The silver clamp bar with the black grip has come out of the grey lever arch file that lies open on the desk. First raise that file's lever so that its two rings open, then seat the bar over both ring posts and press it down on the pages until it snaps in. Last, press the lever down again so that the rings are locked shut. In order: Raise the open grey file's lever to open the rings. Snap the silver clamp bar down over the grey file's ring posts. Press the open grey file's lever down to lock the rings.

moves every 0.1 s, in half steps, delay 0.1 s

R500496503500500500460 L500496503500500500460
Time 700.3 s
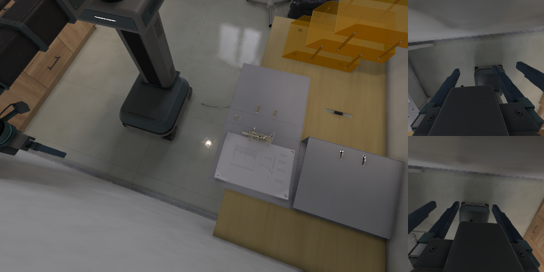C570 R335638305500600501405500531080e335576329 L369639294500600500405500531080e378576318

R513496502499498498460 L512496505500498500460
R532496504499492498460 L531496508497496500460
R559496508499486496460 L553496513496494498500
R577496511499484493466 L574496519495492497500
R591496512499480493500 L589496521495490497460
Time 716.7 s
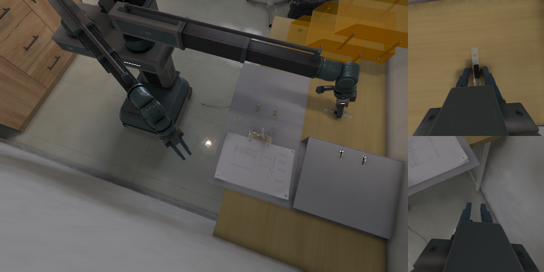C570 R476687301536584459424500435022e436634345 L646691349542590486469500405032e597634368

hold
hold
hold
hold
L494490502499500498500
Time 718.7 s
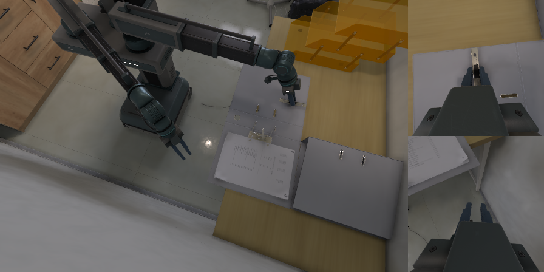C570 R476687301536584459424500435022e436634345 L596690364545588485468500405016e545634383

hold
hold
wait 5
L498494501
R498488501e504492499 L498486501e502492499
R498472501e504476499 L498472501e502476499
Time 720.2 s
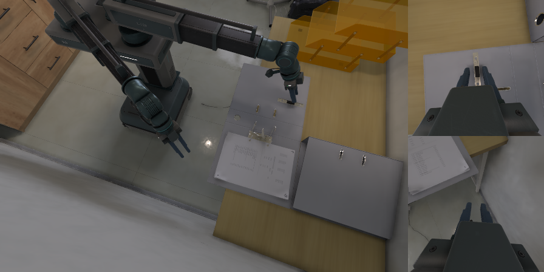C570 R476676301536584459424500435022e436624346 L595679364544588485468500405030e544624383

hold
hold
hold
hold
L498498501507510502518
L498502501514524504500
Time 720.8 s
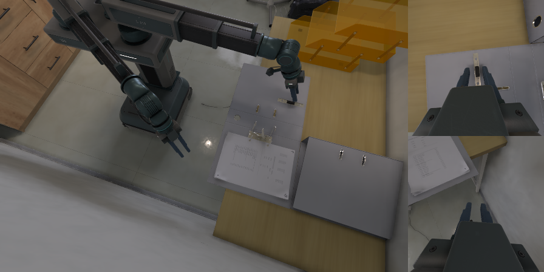C570 R476675301536584459424500435022e436622345 L595678364544588485468500405030e544622383

L497506500520536504500
L498508501525546508500
L498510501526554509500
L498510501526558512500
L496510501524560513500
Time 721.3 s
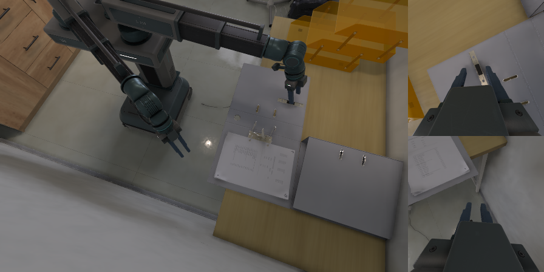C570 R476675301536584459424500435022e436622345 L595681364534593489437514424048e550622381

L496508501524562513500
L496506501523562515500
L497504500519564516500
L498502501516564515500
L497500503514562517500
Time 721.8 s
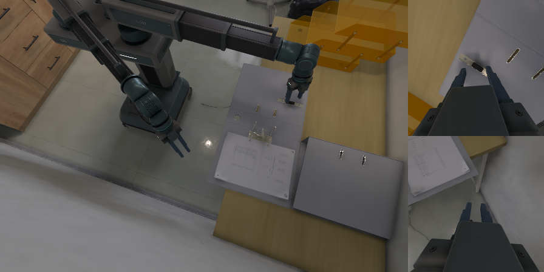C570 R476675301536584459424500435022e436622345 L594684364517598494404515475048e561622378

L496498501511558517500
L498498501509550513500
L498496501506538510500
L498494501504526507500
L497494500501514504500
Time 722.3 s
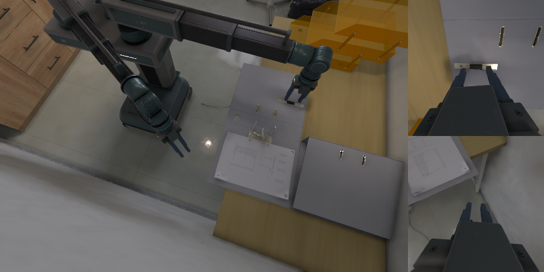C570 R476675301536584459424500435022e436622345 L594685364502600499403502524048e570622375

hold
L498494501500502500500
hold
hold
hold
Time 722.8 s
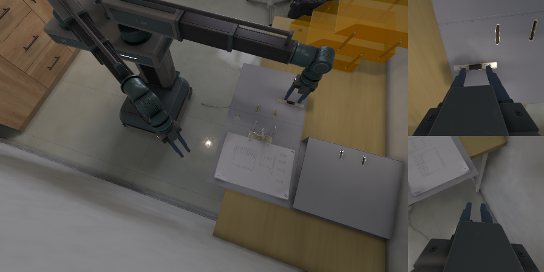C570 R476675301536584459424500435022e436622345 L594685364500600500405500531048e571622374

hold
R498500501 L498498501
R498512501e503516500 L498510501e502516499
R498524501e503528500 L500522500e503528500
R498526501e502528499 L500524500e503528500
R498514501e502518499 L498512501e502518499
hold
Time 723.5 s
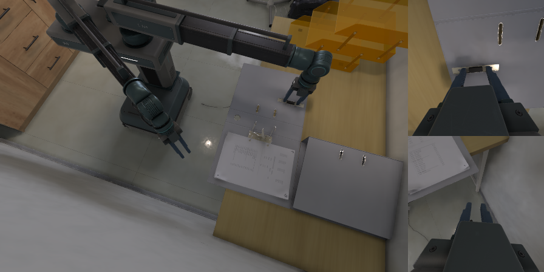C570 R476680301536584459424500435022e436627345 L594690364500600500405500531048e571627374

hold
L498496501500500500460
L498496501500500500460
L498496501500500500460
L498496501500500500460
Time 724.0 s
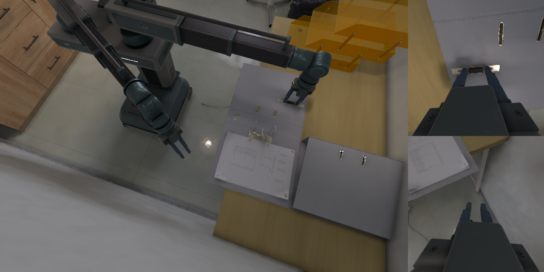C570 R476680301536584459424500435022e436627345 L594690364500600500405500531037e571627374

L498496501500500500490
L498496501500500500490
L498496501500500500490
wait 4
R500496500 L498494501
R500488500e502490499 L498486501e500490500
R498472501e502476499 L498472501e500476500
R497456503e500464503 L498454501e502464499
R497444500e498456504 L498442501e502456499
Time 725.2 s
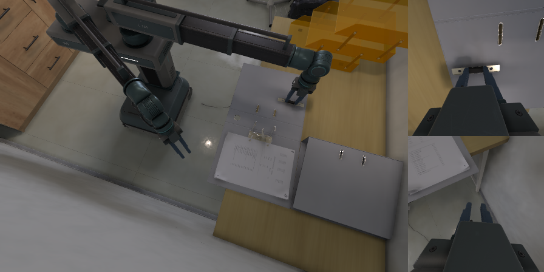C570 R476678301536584459424500435022e436625345 L594688364500600500405500531033e571625374

R497438500e498454504 L498436501e502454499
R498442501e498456504 L498438501e500456500
R498444501e501456502 L498438501e502456499
R498444501e503456500 L498438501e502456499
R498444501e501456502 L498436501e502456499
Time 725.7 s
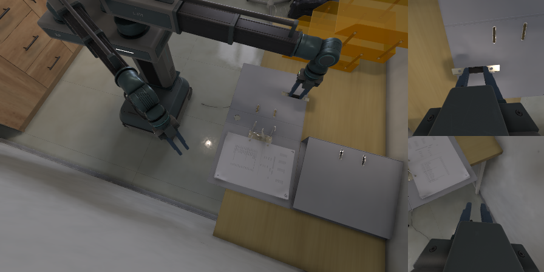C570 R476665301537583458424500435022e435613346 L594676364500600500405500531033e571613374

R498444501e503456500 L498438501e502456499
R498446501e503456500 L500438500e502456499
R498452501e505456496 L500444500e502456499
R498464501e508464494 L498458501e502464499
hold
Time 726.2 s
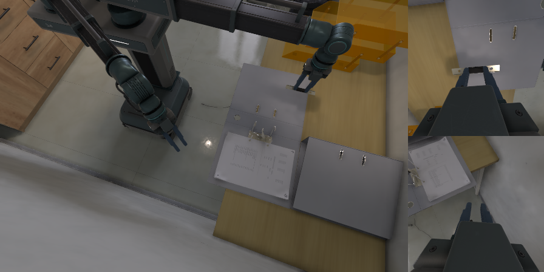C570 R476653301537583458424500435022e436600346 L594663364500600500405500531033e571600374

L498492501
hold
hold
hold
L488492489495500491500
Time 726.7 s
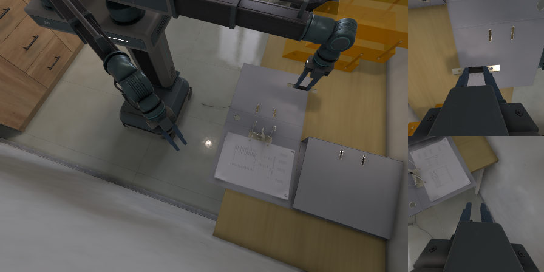C570 R476651301536584459424500435022e436598345 L594661364500600500405500531033e571598374

L476492475492500481500
L462486459487500472500
L453482445484500469500
L443480436485500473500
L438482430487500482500
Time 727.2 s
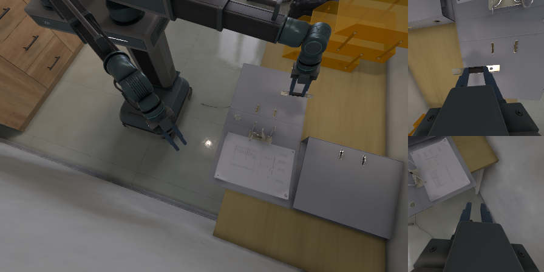C570 R476651301536584459424500435022e436598346 L585660354520597490407522530033e553598372

L438488427491502492500
L438494427496502501500
L438496427500500506500
L435498427501500507500
L436502428506500513500
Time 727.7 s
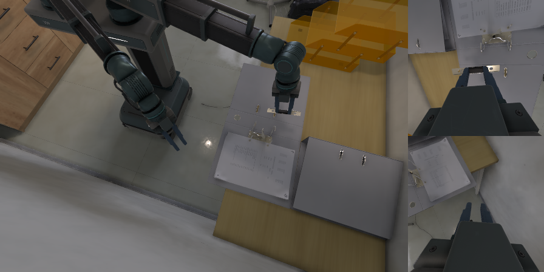C570 R476651301536584459424500435022e436598345 L569659334524596485408527529033e534598360

L439506428510498521500
L444506434514498525500
L451502445516500525500
L462498459514500520500
L474496472510500515500
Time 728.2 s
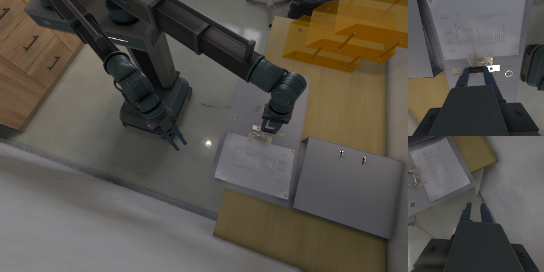C570 R476651301536584459424500435022e436598345 L554661316505600497405506530033e531598338

L486494486
hold
hold
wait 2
R498506501e504510499 L498504501e504510499
R498522501e504526499 L498520501e503526497
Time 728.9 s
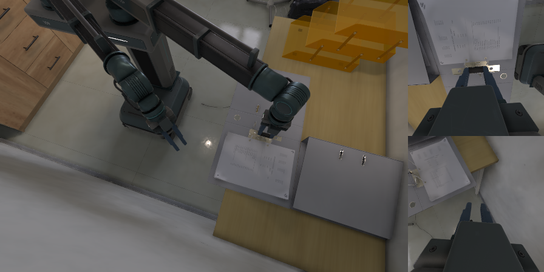C570 R476651301536584459424500435022e436598345 L551661313500600500405500530033e533598331

R500538500e506538498 L498536501e503538497
R500544500e506544498 L498542501e504544499
R500538503e503542500 L498538501e504542499
R498524504e501528502 L500524503e504528499
hold
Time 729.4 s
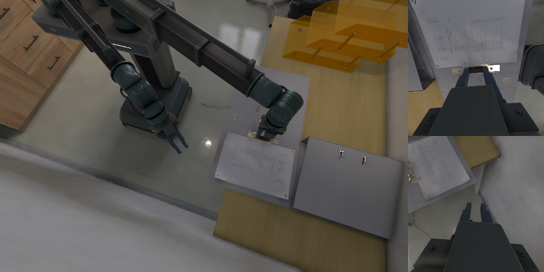C570 R476661301536584459424500435022e436608345 L551671313500600500405500530033e533608331

R498496501
L498492501
hold
hold
L501494510500498500500
L501494517
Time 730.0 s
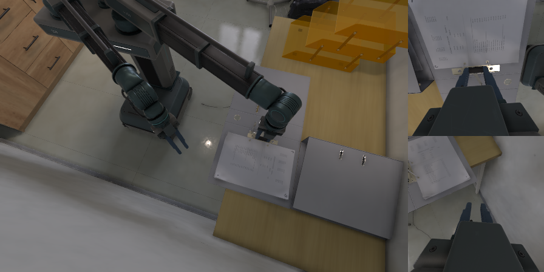C570 R476662301536584459424500435022e436609345 L551672313500600500405500530033e533609331

L502494514
hold
hold
R498498501 L498496501
R498506501e503510500 L498504501e503510497
R498520501e503524500 L498520501e503524497
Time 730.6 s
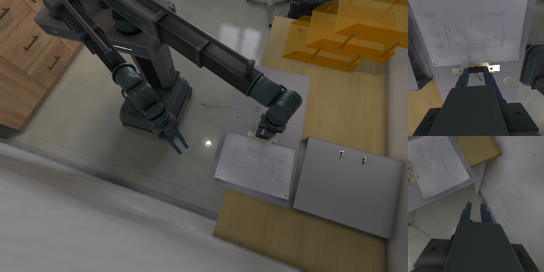C570 R476662301536584459424500435022e436609345 L552672316500600500404500529033e533609333

R498538501e503538497 L498536501e503538497
R498548501e506544495 L498548501e503544497
R498552501e508546494 L498552501e503546497
R498552501e506544495 L498552501e504544499
R498544501e503544500 L498546501e504544499
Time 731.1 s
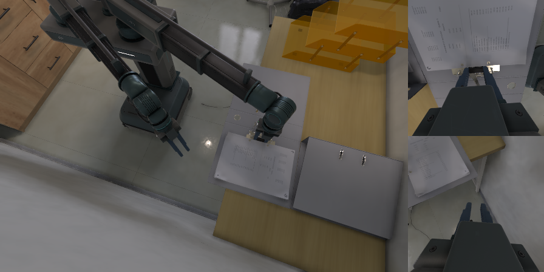C570 R476672301535584459424500435022e436619345 L552682315500600500404500529033e533619333

R498532501e498540504 L498534501e504540499
hold
L500498503
hold
hold
